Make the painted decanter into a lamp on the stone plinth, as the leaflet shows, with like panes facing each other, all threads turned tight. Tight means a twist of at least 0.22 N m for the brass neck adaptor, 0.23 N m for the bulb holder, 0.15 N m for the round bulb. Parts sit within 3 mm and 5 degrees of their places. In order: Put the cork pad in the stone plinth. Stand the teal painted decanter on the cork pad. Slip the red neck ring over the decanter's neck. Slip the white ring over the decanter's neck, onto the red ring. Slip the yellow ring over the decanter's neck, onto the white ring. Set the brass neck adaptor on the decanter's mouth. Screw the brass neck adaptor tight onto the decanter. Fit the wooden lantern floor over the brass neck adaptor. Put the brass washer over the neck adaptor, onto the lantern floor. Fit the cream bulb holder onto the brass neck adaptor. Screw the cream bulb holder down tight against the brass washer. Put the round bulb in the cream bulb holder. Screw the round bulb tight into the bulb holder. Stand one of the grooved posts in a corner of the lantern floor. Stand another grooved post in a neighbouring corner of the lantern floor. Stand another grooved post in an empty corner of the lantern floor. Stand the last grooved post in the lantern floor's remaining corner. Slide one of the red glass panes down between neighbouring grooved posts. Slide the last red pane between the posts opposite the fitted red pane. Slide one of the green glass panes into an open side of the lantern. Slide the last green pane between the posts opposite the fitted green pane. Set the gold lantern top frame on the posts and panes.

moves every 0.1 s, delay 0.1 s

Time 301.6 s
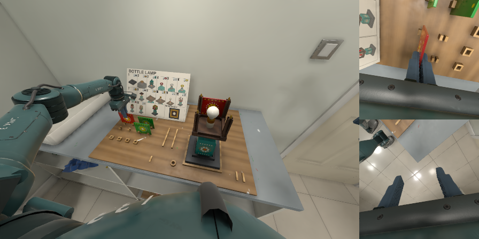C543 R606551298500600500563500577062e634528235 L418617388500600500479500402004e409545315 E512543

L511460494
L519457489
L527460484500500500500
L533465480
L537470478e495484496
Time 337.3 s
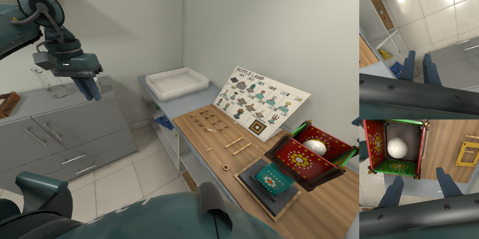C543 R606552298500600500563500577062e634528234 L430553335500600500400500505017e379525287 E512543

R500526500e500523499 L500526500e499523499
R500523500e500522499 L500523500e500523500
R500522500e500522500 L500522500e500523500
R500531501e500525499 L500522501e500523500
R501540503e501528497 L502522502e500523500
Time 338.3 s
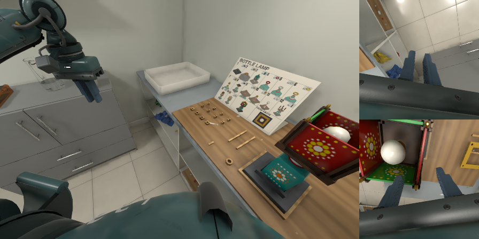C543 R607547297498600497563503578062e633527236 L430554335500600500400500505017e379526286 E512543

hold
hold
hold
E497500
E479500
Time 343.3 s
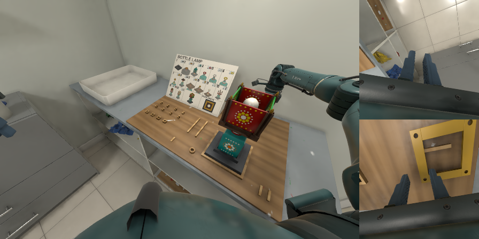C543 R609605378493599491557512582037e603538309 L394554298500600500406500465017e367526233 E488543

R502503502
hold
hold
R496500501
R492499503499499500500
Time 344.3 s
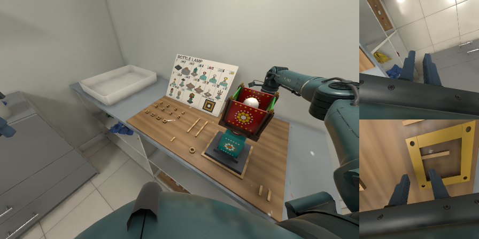C543 R606607380494599490558512581037e597540313 L394554298500600500406500465017e367526233 E488543

hold
R500511499
R499522497
R498526497
R499522498
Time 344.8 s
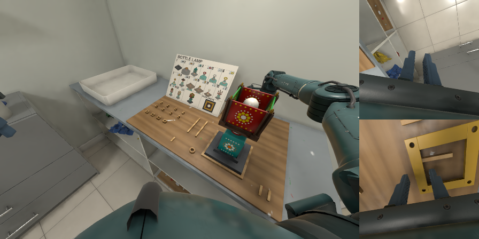C543 R606613379494599489557512581037e597542313 L394554298500600500406500465017e367526233 E488543

R499514499
R500507499
R500502500
hold
hold
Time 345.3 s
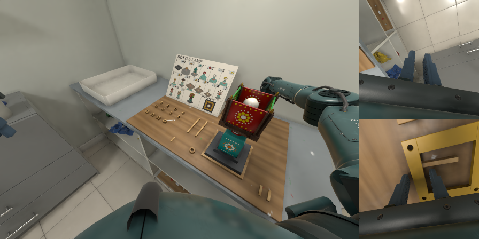C543 R606618379494599490557512581037e596545313 L394554298500600500406500465017e367526233 E488543

R500500500500500500462
hold
hold
hold
hold
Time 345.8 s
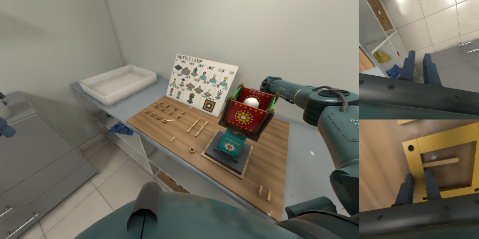C543 R606618379494599490557512581021e596545313 L394554298500600500406500465017e367526233 E488543

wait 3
R500489499
R499478498
R496468496
R492464491e520475486 Le500501500
R486460485501500500500
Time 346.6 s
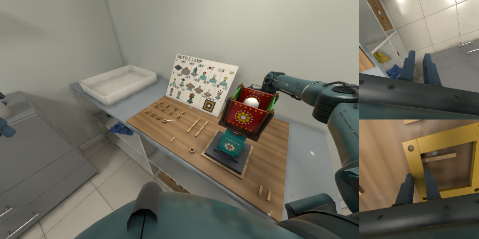C543 R605610378494599490558512581021e601540310 L394554298500600500406500465017e367526233 E488543

R481457480
R478455478
R477455477500500500500
R478456477501500500500
R479456477
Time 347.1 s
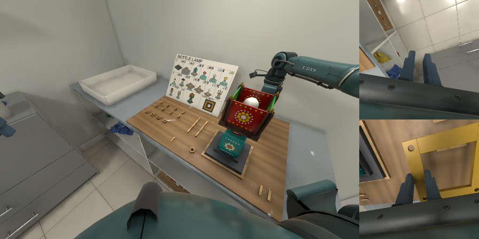C543 R595587368495600492558510581021e613529299 L394554298500600500406500465017e367526233 E488543

R478456477500500499500
R477455478500500499500
R478456478e503485491
R479456478501500500500e501485494
R478455477
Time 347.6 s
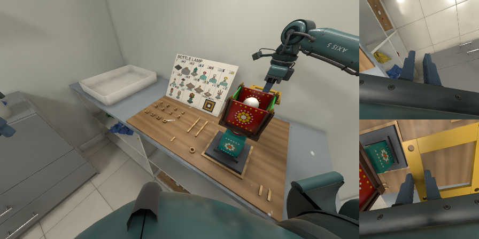C543 R584564356496600494558508581021e617523292 L394554298500600500406500465017e367526233 E488543

R478456478501500499500
R479459479
R481464480
R483476483500500500500
R484486484
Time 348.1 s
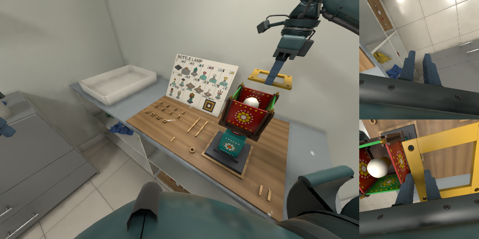C543 R573542345497600496558505581021e616516291 L394554298500600500406500465017e367526233 E488543

R480494480501500499500
R474496473e500494497
R468497467502500499500e499492497
R465498464e497491499
R468500467501500499500e495490501
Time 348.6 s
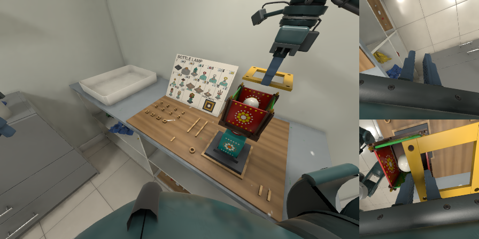C543 R560538332499600498558502581021e616513290 L394554298500600500406500465017e367526233 E488543

R473501472
R483506482500500500500
R491511491
R497509497
hold
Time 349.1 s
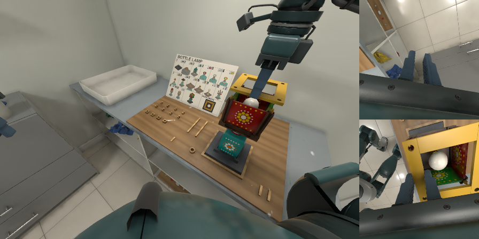C543 R549540319500600500558500581021e614510290 L394554298500600500406500465017e367526233 E488543

hold
hold
R500501501
R500503500501501499500
R500505500
R500506500
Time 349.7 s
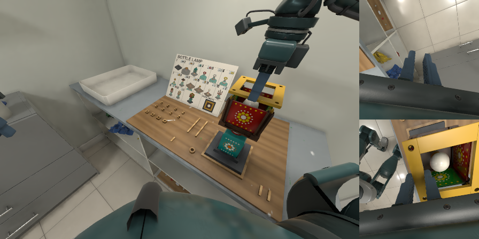C543 R549541319500600500559500581021e614510290 L394554298500600500406500465017e367526233 E488543

R500506500
R500505500
R500500500
hold
hold
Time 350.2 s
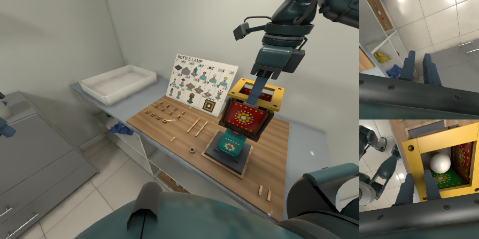C543 R549543319501600500559499581021e614511291 L394554298500600500406500465017e367526233 E488543

hold
hold
hold
R500495500500500501500
R500491500500499501500
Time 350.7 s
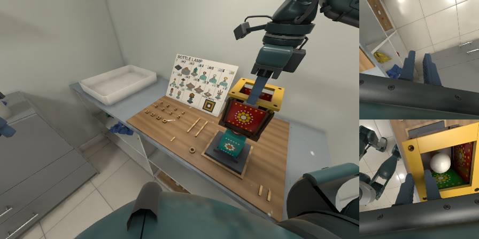C543 R549543319501600500559499581021e614511291 L394554298500600500406500465017e367526233 E488543

R500493500
hold
hold
hold
R500501500
R501502500
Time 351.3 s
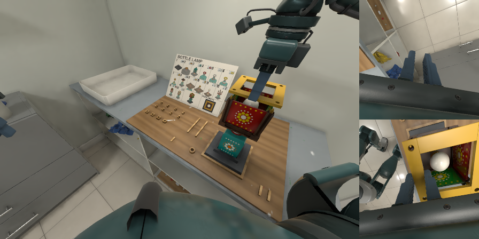C543 R549541319500600500558500581021e614510290 L394554298500600500406500465017e367526233 E488543

R501503500500501500500
R501504500
R500504500
R500505500
R500505500
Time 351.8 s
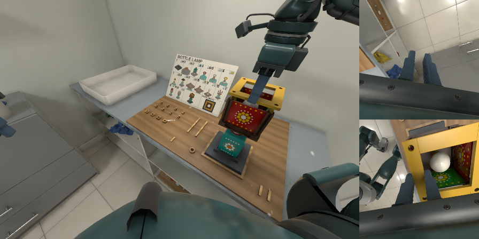C543 R549543319500600500559500581021e615511290 L394554298500600500406500465017e367526233 E488543

R500505500
R500500500
hold
hold
R500500500
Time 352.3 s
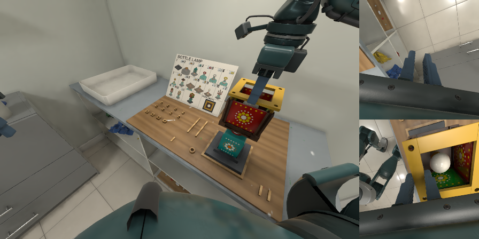C543 R549543319500600500559500581021e615512290 L394554298500600500406500465017e367526233 E488543

hold
hold
R500495500
R500492500500499500500
R500493500
hold
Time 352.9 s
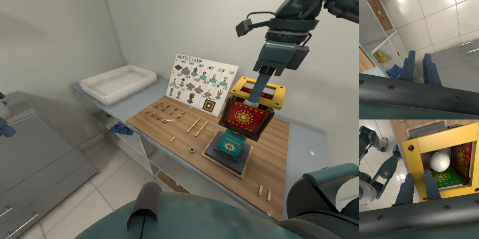C543 R549541319500600500559500581021e614511290 L394554298500600500406500465017e367526233 E488543

hold
hold
R500501500
R500502501
R500503501
R499503501501501500500
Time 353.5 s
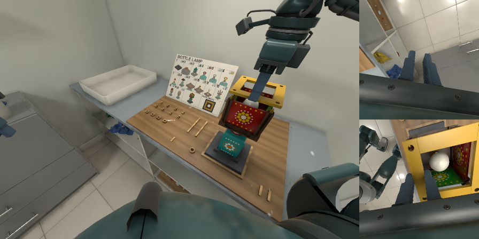C543 R549541319500600500558500581021e614511291 L394554298500600500406500465017e367526233 E488543

R499504501
R500505500
R500505500
R500505500
R500507501
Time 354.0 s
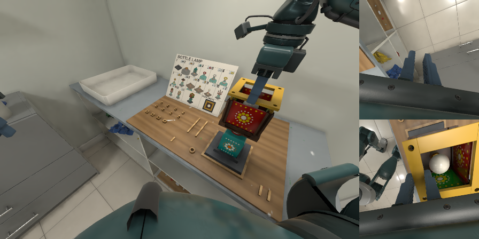C543 R549543320500600501559499581021e615512291 L394554298500600500406500465017e367526233 E488543

R500500500500500500500
hold
R501500501
hold
R500500500
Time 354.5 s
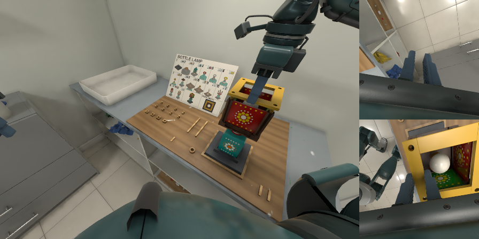C543 R549543320500600501559499581021e615512291 L394554298500600500406500465017e367526233 E488543

hold
hold
R500495500
R500491500499499500500
hold
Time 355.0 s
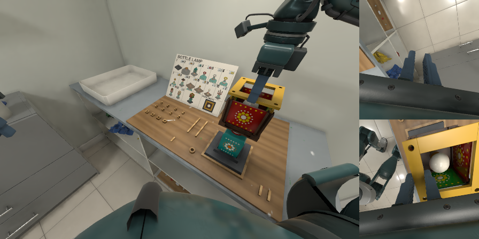C543 R549542320500600501559499581021e614512291 L394554298500600500406500465017e367526233 E488543

R500498500
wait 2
R500500499
R500501498
R500502498501501501500
R500503498
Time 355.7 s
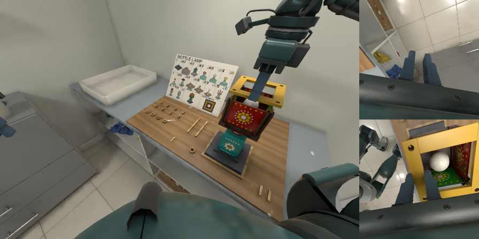C543 R549541319500600500558500581021e614511291 L394554298500600500406500465017e367526233 E488543

R500503498
R499504499
R500505500
R500506500
R500506500
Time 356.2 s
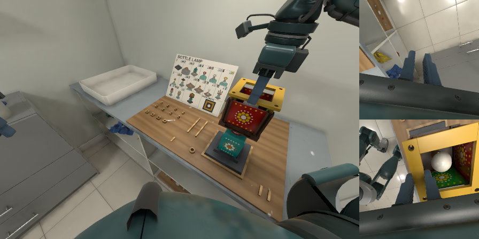C543 R549543319499600501559500581021e615512290 L394554298500600500406500465017e367526233 E488543

R500506500
R500505500
R500505500
R500504500
hold
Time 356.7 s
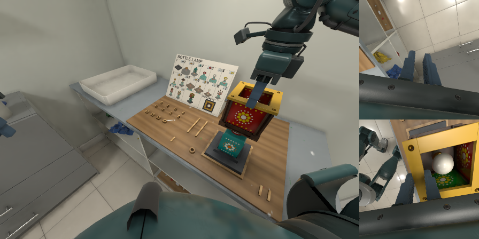C543 R549546318499600500559500581021e616514290 L394554298500600500406500465017e367526233 E488543

R500500500
hold
hold
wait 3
R500500500500500500514
hold
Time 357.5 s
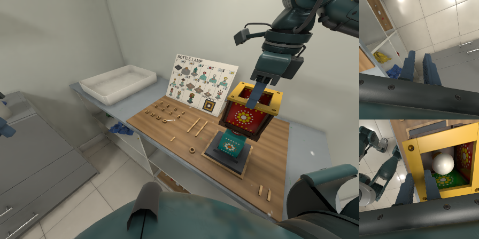C543 R549546318500600500559500581021e616514290 L394554298500600500406500465017e367526233 E488543

hold
hold
R500496500
R500487500
R503480503
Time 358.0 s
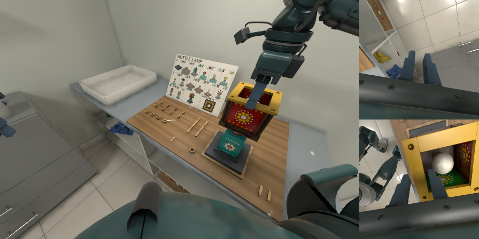C543 R549545318499600500559500581035e615513290 L394554298500600500406500465017e367526233 E488543

R510478507
R518482514
R527489521
R533494526
R537496529
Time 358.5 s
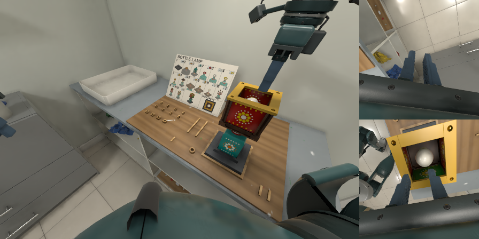C543 R558536326499600500559500581035e616513290 L394554298500600500406500465017e367526233 E488543

R538497529e505501493
R539498530e504497492
R538497529e501494495
R536498528e499495498
R530498524e498495501
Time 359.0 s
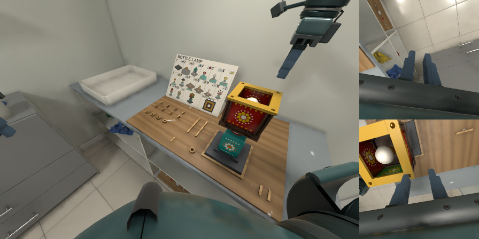C543 R578534341499600500559501581035e618514287 L394554298500600500406500465017e367526233 E488543

R522498518e497496503
R513499511
R506499505
hold
R500500500
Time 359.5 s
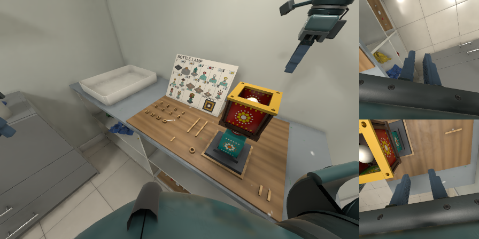C543 R586534348500600500559500581035e617512287 L394554298500600500406500465017e367526233 E488543

hold
hold
hold
hold
hold
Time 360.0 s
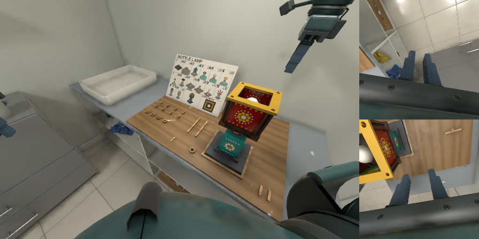C543 R586534348500600500559500581035e617512287 L394554298500600500406500465017e367526233 E488543

hold
hold
hold
hold
hold
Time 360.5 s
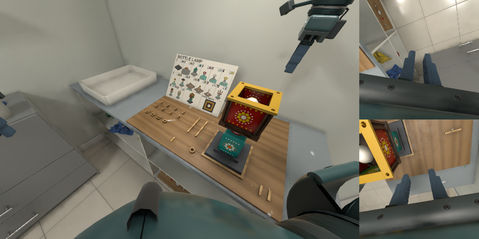C543 R586534348500600500559500581035e617512287 L394554298500600500406500465017e367526233 E488543

done
